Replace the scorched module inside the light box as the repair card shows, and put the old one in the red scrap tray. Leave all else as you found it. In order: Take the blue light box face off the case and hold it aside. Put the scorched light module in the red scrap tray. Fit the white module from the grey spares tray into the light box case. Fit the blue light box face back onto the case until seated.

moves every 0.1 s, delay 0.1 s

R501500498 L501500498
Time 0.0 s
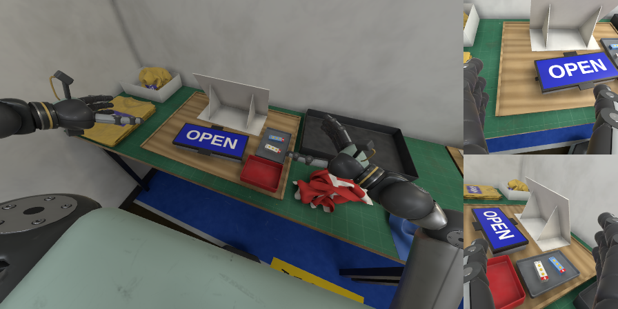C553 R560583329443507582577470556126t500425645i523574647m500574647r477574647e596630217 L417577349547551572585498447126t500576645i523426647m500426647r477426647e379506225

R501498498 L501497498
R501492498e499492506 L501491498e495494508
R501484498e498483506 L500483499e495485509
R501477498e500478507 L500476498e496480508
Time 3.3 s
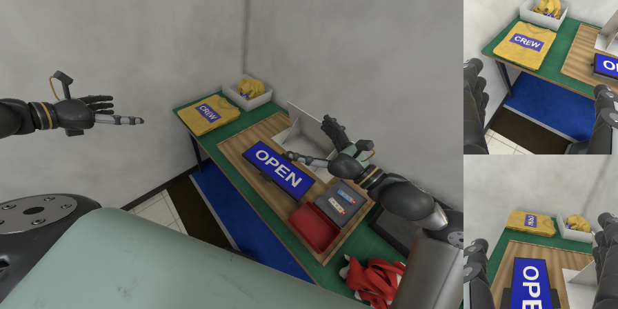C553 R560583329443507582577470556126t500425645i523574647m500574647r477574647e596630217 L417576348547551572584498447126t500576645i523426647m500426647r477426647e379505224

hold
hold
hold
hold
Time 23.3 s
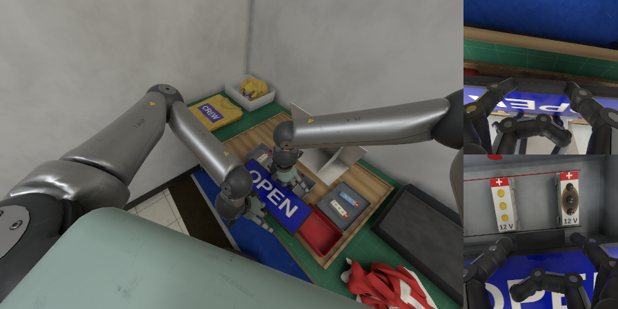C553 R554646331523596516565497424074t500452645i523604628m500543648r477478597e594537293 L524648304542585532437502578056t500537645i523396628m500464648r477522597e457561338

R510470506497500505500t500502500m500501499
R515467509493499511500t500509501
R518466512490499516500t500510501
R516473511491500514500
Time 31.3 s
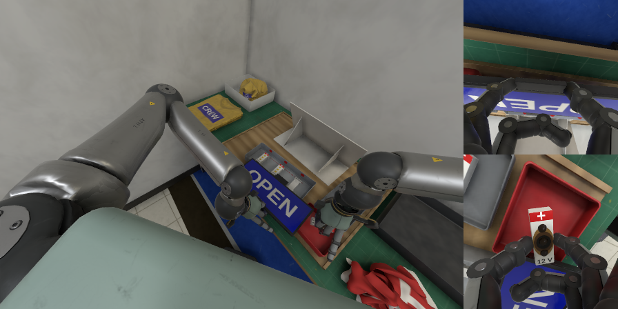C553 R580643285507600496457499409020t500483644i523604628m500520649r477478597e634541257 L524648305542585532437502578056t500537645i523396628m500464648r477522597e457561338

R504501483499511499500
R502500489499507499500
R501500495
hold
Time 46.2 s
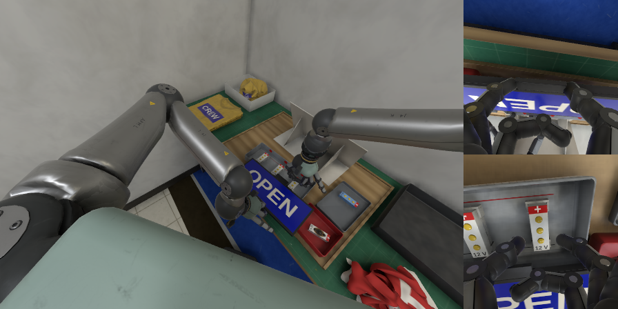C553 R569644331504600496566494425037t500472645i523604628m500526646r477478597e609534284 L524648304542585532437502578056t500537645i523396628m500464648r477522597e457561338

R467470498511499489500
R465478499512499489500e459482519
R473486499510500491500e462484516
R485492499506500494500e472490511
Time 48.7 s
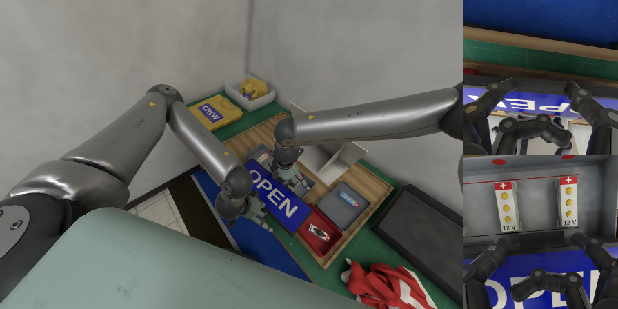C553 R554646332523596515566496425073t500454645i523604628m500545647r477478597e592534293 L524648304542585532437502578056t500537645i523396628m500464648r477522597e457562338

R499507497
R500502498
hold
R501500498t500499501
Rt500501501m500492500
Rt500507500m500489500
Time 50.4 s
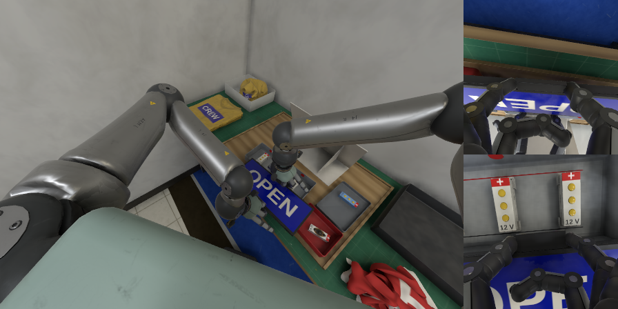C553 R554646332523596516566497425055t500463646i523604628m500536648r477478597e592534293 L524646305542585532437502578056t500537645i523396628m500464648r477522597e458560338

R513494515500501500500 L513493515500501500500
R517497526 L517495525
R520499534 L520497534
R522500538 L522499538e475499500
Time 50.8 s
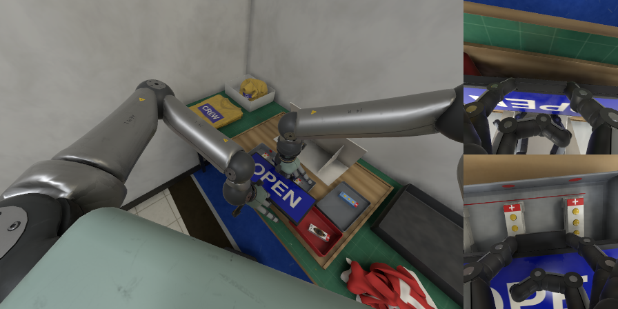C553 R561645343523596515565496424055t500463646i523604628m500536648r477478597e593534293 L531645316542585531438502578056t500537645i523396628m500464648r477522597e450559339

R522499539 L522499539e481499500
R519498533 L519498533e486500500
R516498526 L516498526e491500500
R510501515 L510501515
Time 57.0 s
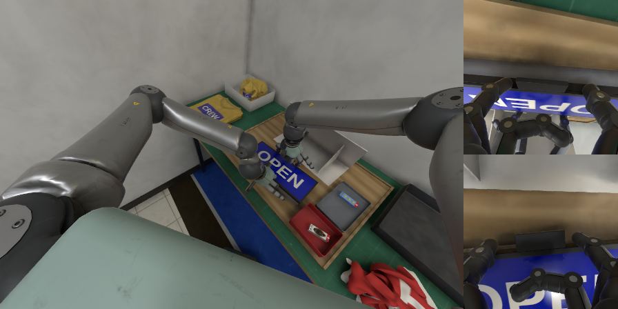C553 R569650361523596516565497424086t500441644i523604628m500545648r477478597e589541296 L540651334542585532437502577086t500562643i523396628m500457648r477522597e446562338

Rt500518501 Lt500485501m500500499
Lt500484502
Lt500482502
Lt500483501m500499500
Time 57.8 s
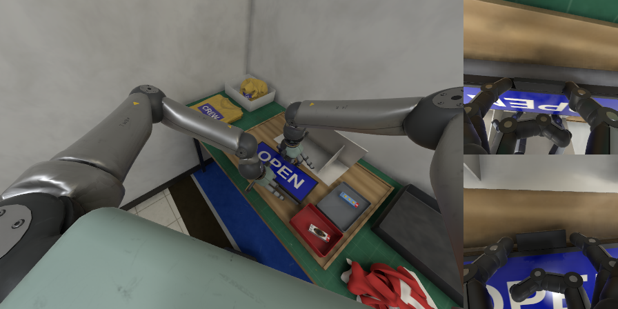C553 R569649361523596516566497425068t500458645i523604628m500543648r477478597e589540295 L539650334542585532437502577062t500536646i523396628m500457647r477522597e446562338

R494487495 L503488502t500517498
R491494490m500500499 L508494506t500516498
R492501490m500501499e487502505 L510501507t500505499
R494506492 L508505505t500498500m500499499
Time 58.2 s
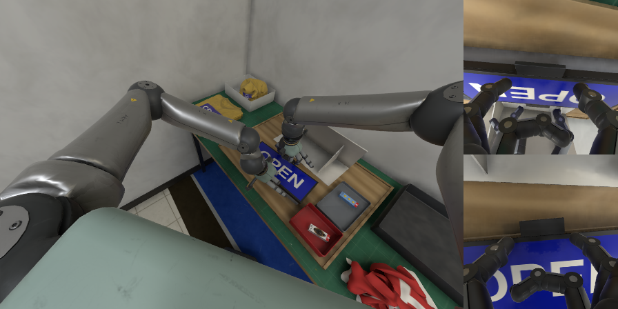C553 R565646359523596516566497425067t500458645i523604628m500543647r477478597e588537296 L542646337541585532437502577077t500551644i523396628m500457647r477522597e447560339

R497507495 L504507502t500495501e499503499
R499507497 L502507499
R500509496 L501508498t500494501
R500509496498499500500 L501509498t500491501
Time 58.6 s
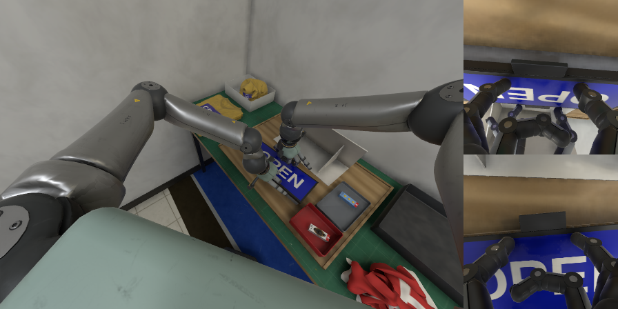C553 R565647359523596517566498425067t500459644i523604628m500544647r477478597e588537296 L543648338541585533436501577076t500550645i523396628m500456647r477522597e449560339

R501509497 L501509498t500488501
R500509497 Lt500485500
Lt500483500
Rm500500499 Lt500482499
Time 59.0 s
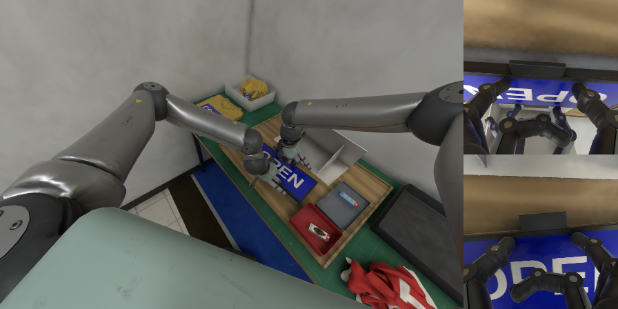C553 R565647360522596518566499425067t500460644i523604628m500545647r477478597e589538297 L543648339540585535436499577074t500547645i523396628m500455646r477522597e450561339

R501508496m500499499
R501503496 L503503496t500483499m500503501
R501494496 L503497495t500485500m500504501
R503479495 L502484495t500492500m500502501
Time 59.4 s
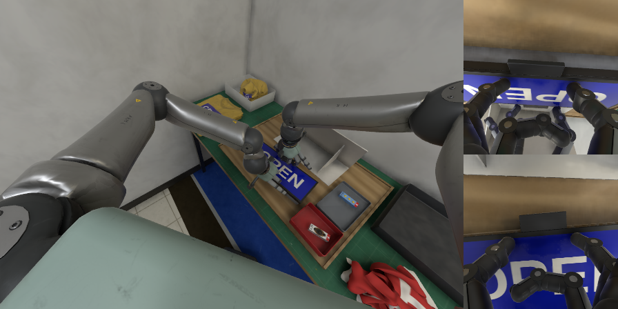C553 R565646358522596516566498425067t500459644i523604628m500544646r477478597e589537295 L543648338540585533436500577061t500535645i523396628m500457647r477522597e449560338

R508464494 L498469494t500504501m500499500
R520462487 L489462487t500511501e485476501
R532469481 L481465480t500512500
R541474479 L476470475
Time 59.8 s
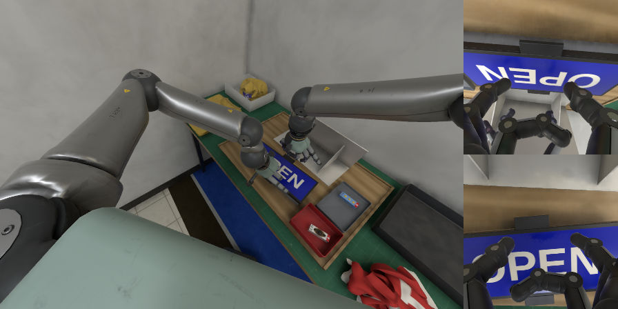C553 R573631354523596516567497425068t500459645i523604628m500544646r477478597e597526289 L538633334542585532437502577067t500541646i523396628m500456647r477522597e446550339

R543478478 L473475474
R540481479 L473479475
R534483482 L477482477t500502500
R525488487 L484487483
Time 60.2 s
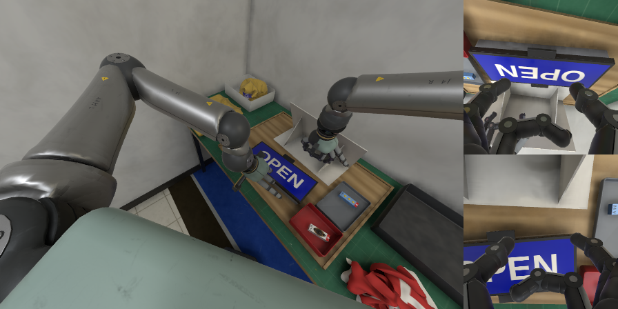C553 R589622346523596516567497425068t500459645i523604628m500544646r477478597e611520277 L526624324542585532436502577071t500545645i523396628m500456647r477522597e439543338

R516493491 L491492489t500501500e488493498
R508497495 L497497494
L500499497
hold
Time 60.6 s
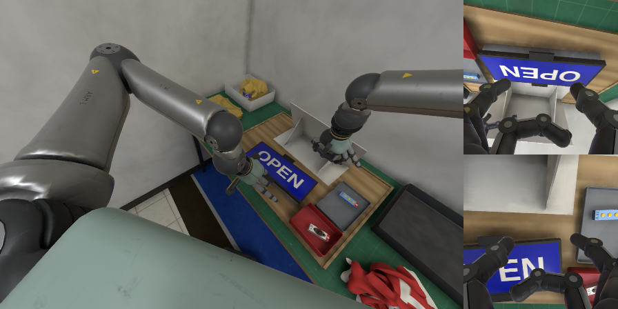C553 R593620344523596516566497425068t500459645i523604628m500544646r477478597e614519274 L523621322542585533436502577072t500546645i523396628m500456647r477522597e439540338

hold
hold
hold
L502500497
L502501496
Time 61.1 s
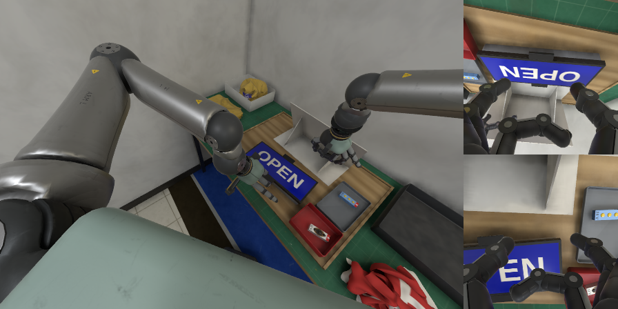C553 R593620344523596516566497425068t500459645i523604628m500544646r477478597e614519274 L523621322541585533436502577072t500546645i523396628m500456647r477522597e439540338

hold
L501500497
R501500498
hold
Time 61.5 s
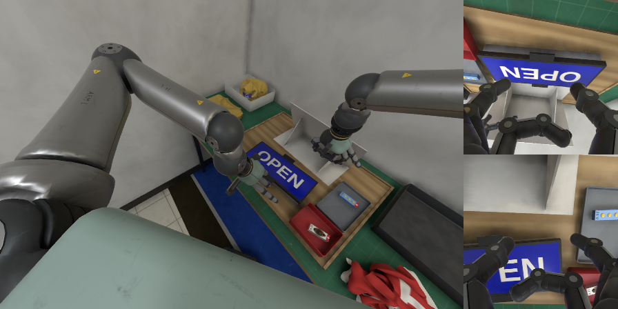C553 R593621344523596516566497425068t500459645i523604628m500544646r477478597e614519274 L524622321541585533436502577072t500546645i523396628m500456647r477522597e439540338

hold
hold
hold
hold
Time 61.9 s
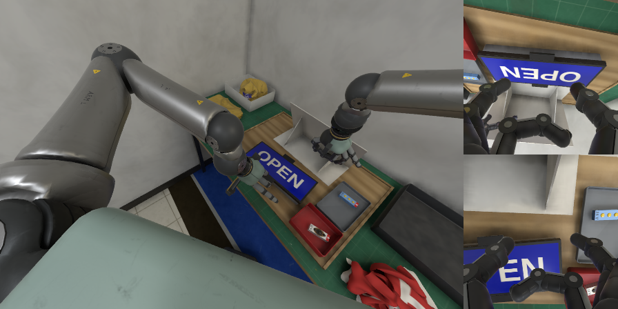C553 R594621344523596516566497425068t500459645i523604628m500544646r477478597e614519274 L524622321541585533436502577072t500546645i523396628m500456647r477522597e439540338

hold
hold
hold
hold
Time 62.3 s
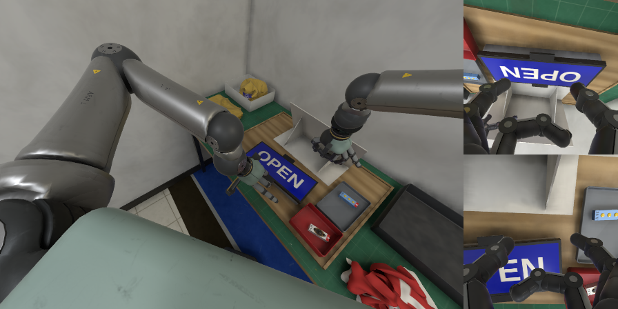C553 R594621344523596516566497425068t500459645i523604628m500544646r477478597e614519274 L524622321541585533436502577072t500546645i523396628m500456647r477522597e439540338

done
